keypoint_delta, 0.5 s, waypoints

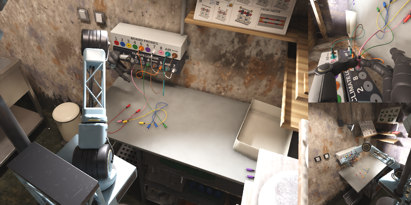R -145 972 1249, 89 41 -19, -38 91 17, 4, tips 0 -16 158, 30 95 176, 0 11 160, -30 94 177. Base. Camera 1239, -1 72 70, 100 2 0

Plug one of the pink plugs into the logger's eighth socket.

R513518530499505504502497503t500515490i500498501m500475483r500500500 B500500500
